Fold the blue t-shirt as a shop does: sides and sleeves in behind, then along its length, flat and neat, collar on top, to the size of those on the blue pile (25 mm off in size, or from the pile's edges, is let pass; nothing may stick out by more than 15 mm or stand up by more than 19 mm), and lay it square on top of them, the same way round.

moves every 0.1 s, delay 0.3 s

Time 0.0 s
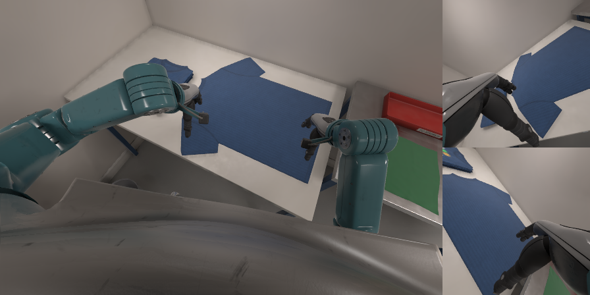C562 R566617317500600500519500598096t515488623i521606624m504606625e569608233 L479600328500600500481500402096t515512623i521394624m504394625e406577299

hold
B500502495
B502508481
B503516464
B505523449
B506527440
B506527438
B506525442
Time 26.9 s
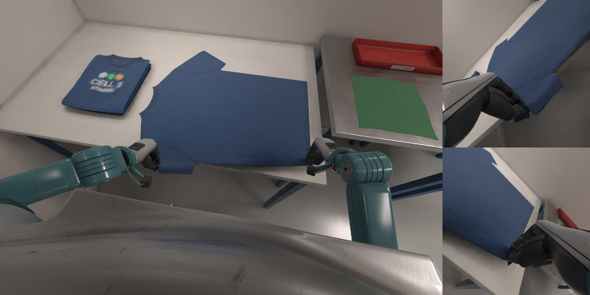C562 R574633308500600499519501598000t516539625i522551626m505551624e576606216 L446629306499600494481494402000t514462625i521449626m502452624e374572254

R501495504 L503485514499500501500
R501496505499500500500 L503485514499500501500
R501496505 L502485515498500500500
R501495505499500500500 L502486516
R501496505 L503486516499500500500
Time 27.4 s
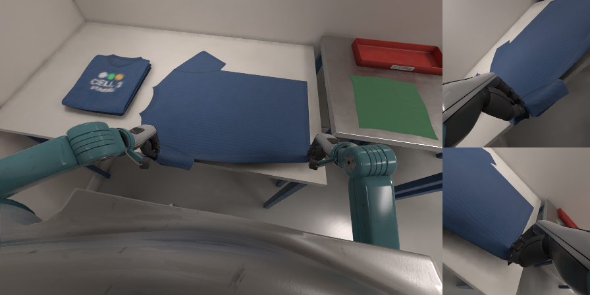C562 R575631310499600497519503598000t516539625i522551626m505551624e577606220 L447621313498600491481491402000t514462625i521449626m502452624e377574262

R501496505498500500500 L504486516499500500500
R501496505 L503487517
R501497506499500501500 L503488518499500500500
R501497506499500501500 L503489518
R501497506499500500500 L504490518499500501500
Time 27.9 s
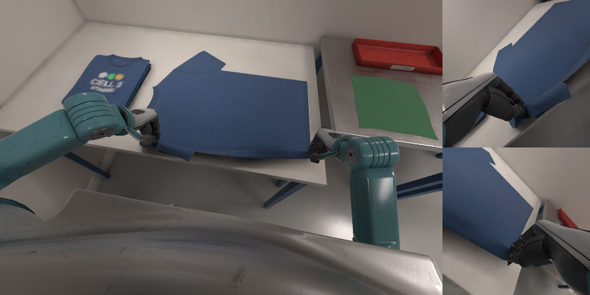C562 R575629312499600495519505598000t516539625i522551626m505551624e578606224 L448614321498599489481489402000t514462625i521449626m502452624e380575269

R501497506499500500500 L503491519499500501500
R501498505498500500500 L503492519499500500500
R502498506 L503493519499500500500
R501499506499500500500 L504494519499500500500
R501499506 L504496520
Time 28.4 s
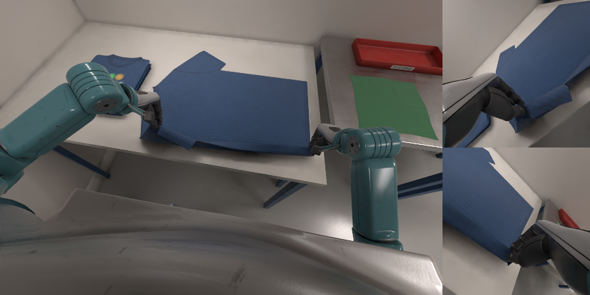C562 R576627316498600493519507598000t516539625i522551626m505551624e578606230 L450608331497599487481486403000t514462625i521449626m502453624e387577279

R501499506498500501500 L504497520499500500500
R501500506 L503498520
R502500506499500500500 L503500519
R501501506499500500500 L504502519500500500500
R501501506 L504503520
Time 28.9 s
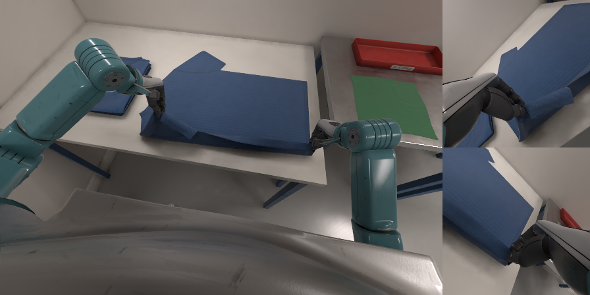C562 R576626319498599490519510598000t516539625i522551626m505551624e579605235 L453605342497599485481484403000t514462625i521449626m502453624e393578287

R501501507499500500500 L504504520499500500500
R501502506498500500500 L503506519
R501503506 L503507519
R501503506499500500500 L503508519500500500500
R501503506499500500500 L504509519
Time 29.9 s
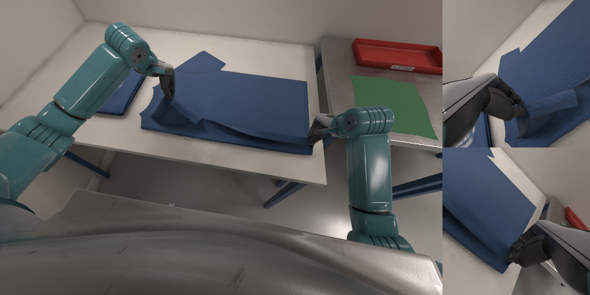C562 R578629325497599485519515597000t516539625i522551626m505551624e579603242 L456612362497598482481482403000t514462625i521449626m502453624e405579296

R501505505499500500500 L503514516
R501505504499500500500 L503515515
R501505504499500500500 L503515515
R501505505499500500500 L503516515500500501500
R501505505499500500500 L502515514
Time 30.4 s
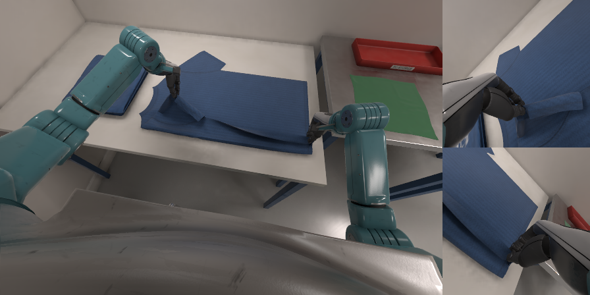C562 R578631328497599483519517597000t516539625i522551626m505551624e579603244 L458619371497598481481481404000t514462625i521449626m502453624e412579300

R501505504499500500500 L502515513500500500500
R501505503499500500500 L502515512
R501504503 L502515512500500500500
R501504504499500500500 L503514511
R501504504 L502513510
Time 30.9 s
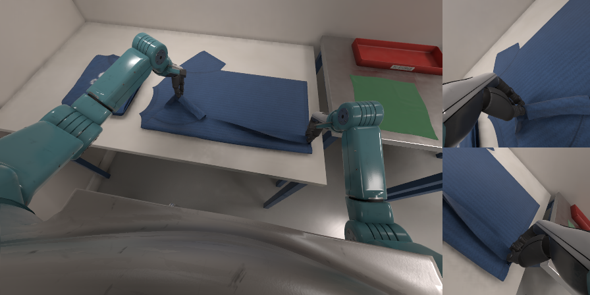C562 R579634330497598481519519596000t516539625i522551626m505551624e579602247 L460627378496598480481480404000t514462625i521449626m502453624e419579303

R500504503 L502513509
R500504502 L501512508
R500503502499500501500 L502510507500500500500
R501502501 L501505505
hold
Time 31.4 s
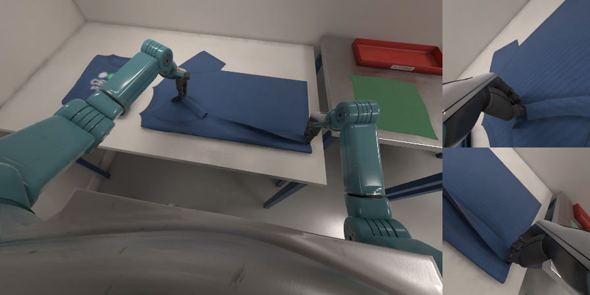C562 R579636332497598480519520596000t516539625i522551626m505551624e578602248 L461635384496598480481480404000t514462625i521449626m502453624e426578306

R500500500
hold
hold
hold
hold
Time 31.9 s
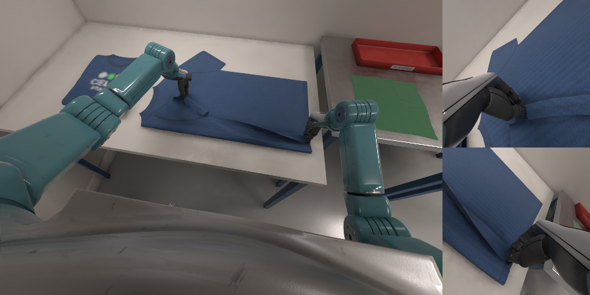C562 R579637332496598479518521596000t516539625i522551626m505551624e578601249 L461637385496598480481480404000t514462625i521449626m502453624e428577307

R500500501501500499500t504537481i496474486m500491495 L500500501t506463481i497525487m503507496
R501500502502500499500t501518492i498491496m499504500 L500501502501500500500t503481492i499508496m501496500
R501500503t499488500i500517501m499521502 L501500503502500500500t501511500i500482501m500475502
R501500503502500500500t499470500i500532500m499532501 L500500503502500500500t500529500i500467500m499465502
R500500503502500500500t499464500i500529499m500528501 L500500503502500499500t501535500i499469499m500470500
R500501502502500500500t500476499i499521498m500517499 L500501503502500499500t500524499i500479498m501483499
R500501503502500500500t500491499 L501501503502500500500t500509499i500493499
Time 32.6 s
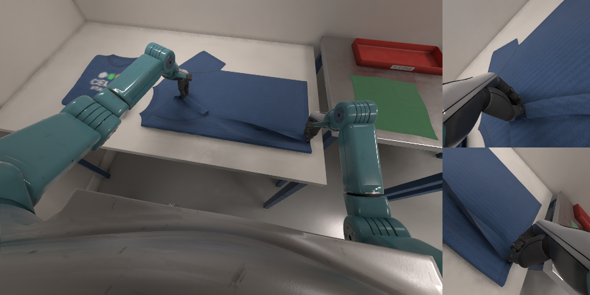C562 R580637333497598481519519596009t516537624i521559627m504563626e578601248 L461637386496598482481481404008t515463624i521442626m503438625e428577307

R501500503502500499500t500499500i500503500m500502500 L501500503502500500500
R501500503502500499500t500501500 L501500503502500500500t500499500
R500500502502500500500 L500500502502500499500
R500501502502500500500 L500500502502500499500
R500500503502500500500 L500500503
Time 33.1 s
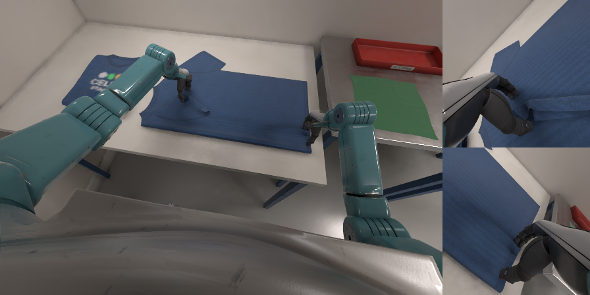C562 R580637335497599485519515597064t515507624i521586625m504586625e578602248 L462637388497599485481485403063t515493624i521414625m504414625e428577306

R500500503502500500500 L501500503502500500500
R501500503 L501500503502500500500
R501500503502500499500 L500501503502500500500
R501500503502500499500 L500500503502500500500
R500501503502500500500 L501500503502500500500
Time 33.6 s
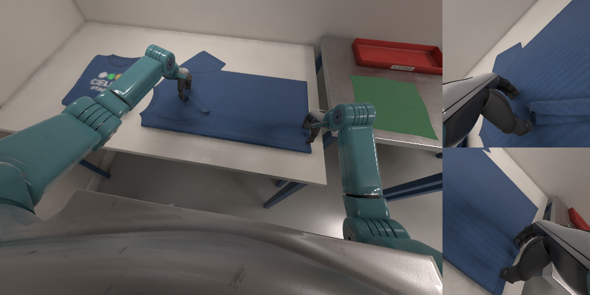C562 R580637336497599489519512598063t515508624i521586626m504586626e578602248 L462637390498599489481488403062t515492624i521415625m504414625e428578306

R500500503502500500500 L501500503502500499500
R500500503502500500500 L501500503502500499500
R501500503502500499500 L500500503502500500500
R501500503502500499500 L501500503502500500500
R500500503502500500500 L501500502502500499500
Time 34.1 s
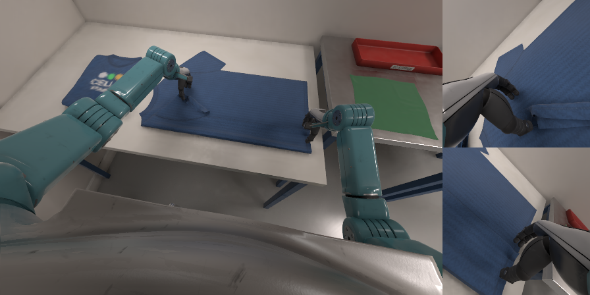C562 R580637338498600492519508598063t515508624i521586626m504586626e578602247 L462637391499600492481492402062t515492624i521415625m504414625e428578306

hold
R500500500 L500500501
L500500501
hold
hold
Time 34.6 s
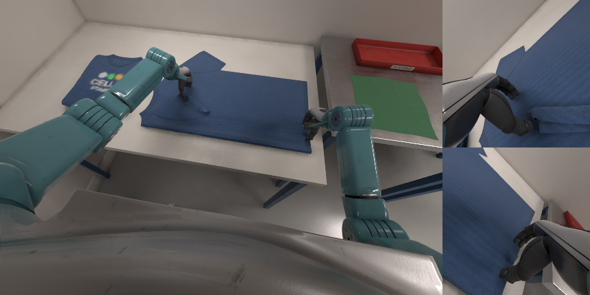C562 R581637339499600495519505598063t515508624i521586626m504586626e578602247 L463637393499600495481495402062t515492624i521415625m504414625e428578306

R500497501 L500496500501501500500
R500494501 L500492499501502500500
R500492501501500500500 L500489499501502500500
R501491502 L500489499502503500500
R501490503 L502491499502504499500
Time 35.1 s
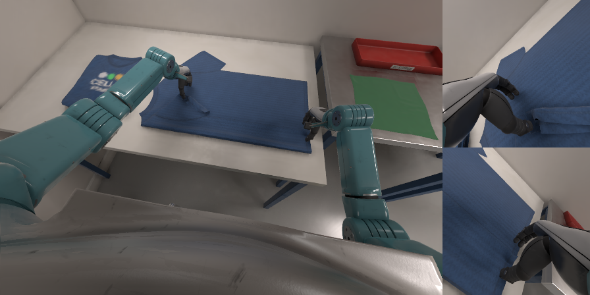C562 R581636340499600495519505598063t515508624i521586626m504586626e578602248 L463635393499600496479496402062t515492624i521415625m504414625e427578306

R501489504501500499500 L502494499502504499500
R501489504 L502497498503505499500
R501488505501500500500 L503499495503505499500
R501488506501500500500 L505499492503505499500
R501488507 L506499490503505499500
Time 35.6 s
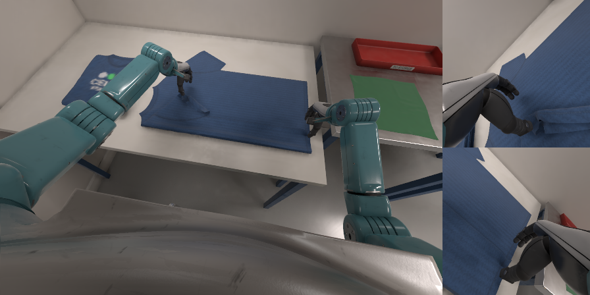C562 R581631341500600496519504598063t515508624i521586626m504586626e578601249 L463631392500600500472500404062t515492624i521415625m504414625e424579304

R501489507501500500500 L506499488503505499500
R501489508 L507500486502505499500e488505491
R501490508501500500500 L508500484502505499500e488505491
R501491509 L509500483502504499500e489506490
R501492508501500500500 L508500484502504499500
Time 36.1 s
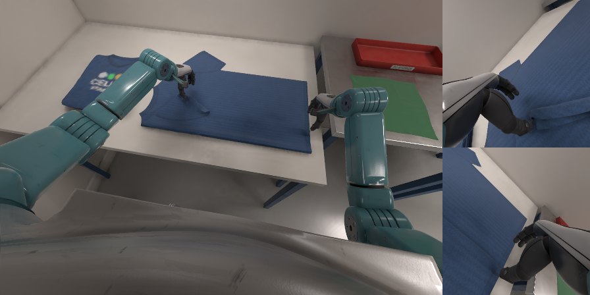C562 R582625344499600498519502598063t515508624i521586626m504586626e579599253 L466631387502600505465505407062t515492624i521415625m504414625e420582301

R502493508 L507500485502504499500
R502495507 L506500487502503499500
R501496506 L505500489501502500500
R500497503501500499500 L504501493
R500499501
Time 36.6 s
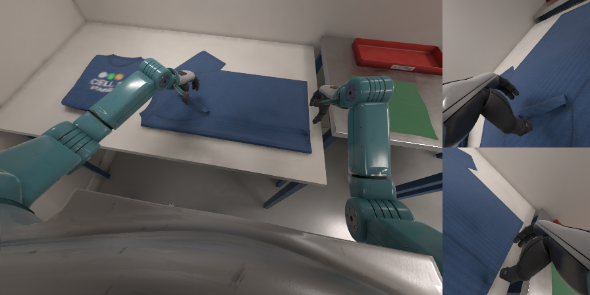C562 R583620349499600499519501598063t515508624i521586626m504586626e579597258 L470631378504599509457510410062t515492624i521415625m504414625e413585295

R500500500500500500500
hold
hold
hold
L500503500
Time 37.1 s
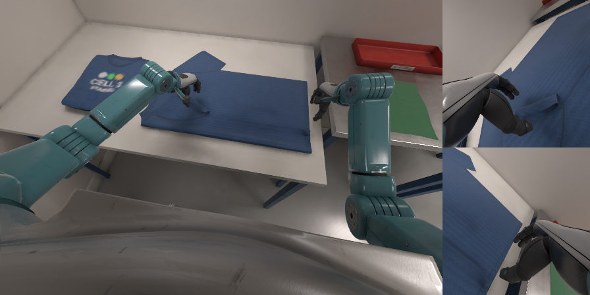C562 R583619350500600500519500598063t515508624i521586626m504586626e579596259 L471631377504599509457510411062t515492624i521415625m504414625e413586294

L500506500501500499500
L500508499
L500509499
L500510499501500500500
L501509500
L502508501501500499500
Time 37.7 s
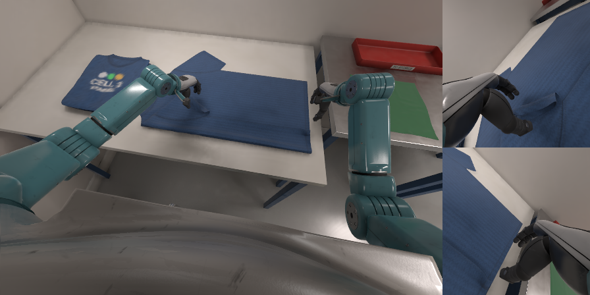C562 R583619350500600500519500598063t515508624i521586626m504586626e579596259 L472634376505599510457511411062t515492624i521415625m504414625e413587293

L503507503501500499500
L505506506
L508503509502500500500
L508501511
L508499512501500499500
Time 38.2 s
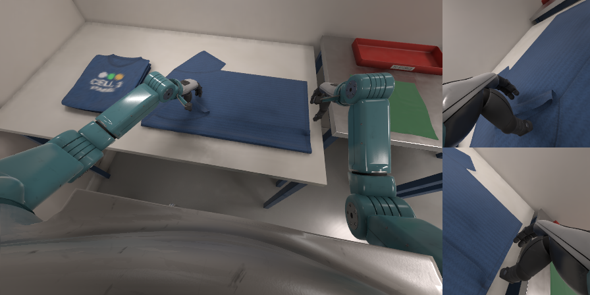C562 R583619350500600500519500598063t515508624i521586626m504586626e579596259 L473638378506599512457513411062t515492624i521415625m504414625e416588293

L508499512501500499500
L508499513502500499500
L509500513
L509499513502500499500
L509500512
